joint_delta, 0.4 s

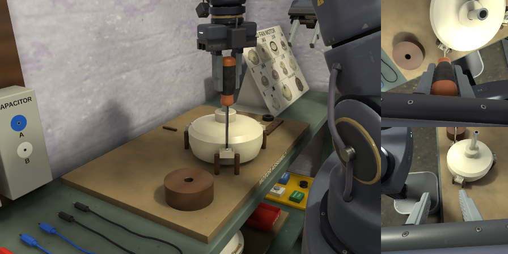R joints 72 9 37 97 15 90 -127, 330 -342 277, 1 70 -71, 100 0 1, 46. L joints -41 34 0 95 -17 66 18, 387 -35 228, -1 1 -100, -52 -86 0, 29. Torso joints 542. Base. Camera 60 577 405, 53 -77 -37, -83 -56 -3

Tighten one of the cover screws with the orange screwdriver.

R500500500499500501501500 L578503611510438504068472 B500500500
